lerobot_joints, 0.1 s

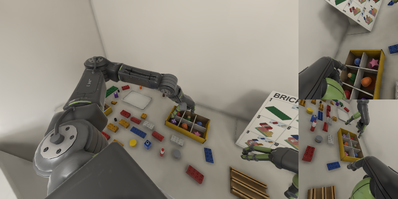R joints 64 63 -53 124 95 -70 -13, 383 -165 151, 0 1 -100, 35 94 1, 96, tips 15 -12 123, 23 101 126, 6 106 125, -10 41 66, -21 39 60. L joints 97 58 -99 123 69 -54 39, 445 148 119, 0 0 -100, -83 56 0, 65, tips 15 7 124, 15 -102 125, 7 -44 74, -10 -40 66, -21 -39 59. Torso joints 342. Base. Head 43 43. Camera 83 55 536, 53 49 -69, 68 -74 0
{"right_j1.pos": 63.7, "right_j2.pos": 62.8, "right_j3.pos": -53.4, "right_j4.pos": 123.9, "right_j5.pos": 95.3, "right_j6.pos": -70.2, "right_j7.pos": -12.7, "right_grip.pos": 100, "right_thumb_x.pos": 14.8, "right_thumb_y.pos": -12.2, "right_thumb_z.pos": 123.0, "right_index_x.pos": 23.5, "right_index_y.pos": 101.1, "right_index_z.pos": 125.8, "right_middle_x.pos": 6.4, "right_middle_y.pos": 106.0, "right_middle_z.pos": 125.5, "right_ring_x.pos": -9.8, "right_ring_y.pos": 40.5, "right_ring_z.pos": 65.8, "right_little_x.pos": -21.1, "right_little_y.pos": 38.8, "right_little_z.pos": 59.7, "left_j1.pos": 96.9, "left_j2.pos": 57.7, "left_j3.pos": -99.3, "left_j4.pos": 123.3, "left_j5.pos": 68.7, "left_j6.pos": -54.3, "left_j7.pos": 39.2, "left_grip.pos": 68, "left_thumb_x.pos": 15.3, "left_thumb_y.pos": 7.0, "left_thumb_z.pos": 124.4, "left_index_x.pos": 15.0, "left_index_y.pos": -102.0, "left_index_z.pos": 124.8, "left_middle_x.pos": 6.5, "left_middle_y.pos": -43.7, "left_middle_z.pos": 73.7, "left_ring_x.pos": -9.9, "left_ring_y.pos": -40.3, "left_ring_z.pos": 65.8, "left_little_x.pos": -21.4, "left_little_y.pos": -39.1, "left_little_z.pos": 58.9, "t1.pos": 341.9, "forward.pos": 0.0, "left.pos": 0.0, "turn_left.pos": 0.0, "pan.pos": 42.6, "tilt.pos": 43.2}

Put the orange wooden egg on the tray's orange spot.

{"right_j1.pos": 64.2, "right_j2.pos": 62.6, "right_j3.pos": -53.2, "right_j4.pos": 123.8, "right_j5.pos": 95.6, "right_j6.pos": -70.7, "right_j7.pos": -12.5, "right_grip.pos": 100, "right_thumb_x.pos": 14.9, "right_thumb_y.pos": -12.4, "right_thumb_z.pos": 123.2, "right_index_x.pos": 23.8, "right_index_y.pos": 105.6, "right_index_z.pos": 123.9, "right_middle_x.pos": 6.4, "right_middle_y.pos": 106.1, "right_middle_z.pos": 125.5, "right_ring_x.pos": -9.9, "right_ring_y.pos": 40.7, "right_ring_z.pos": 64.9, "right_little_x.pos": -20.8, "right_little_y.pos": 38.7, "right_little_z.pos": 59.7, "left_j1.pos": 99.7, "left_j2.pos": 64.7, "left_j3.pos": -100.6, "left_j4.pos": 123.8, "left_j5.pos": 74.5, "left_j6.pos": -53.1, "left_j7.pos": 31.0, "left_grip.pos": 74, "left_thumb_x.pos": 15.4, "left_thumb_y.pos": 12.1, "left_thumb_z.pos": 122.6, "left_index_x.pos": 15.0, "left_index_y.pos": -105.6, "left_index_z.pos": 123.8, "left_middle_x.pos": 6.6, "left_middle_y.pos": -43.5, "left_middle_z.pos": 73.3, "left_ring_x.pos": -10.0, "left_ring_y.pos": -40.4, "left_ring_z.pos": 65.4, "left_little_x.pos": -21.3, "left_little_y.pos": -39.1, "left_little_z.pos": 59.3, "t1.pos": 337.5, "forward.pos": 0.0, "left.pos": 0.0, "turn_left.pos": 0.0, "pan.pos": 42.5, "tilt.pos": 43.3}
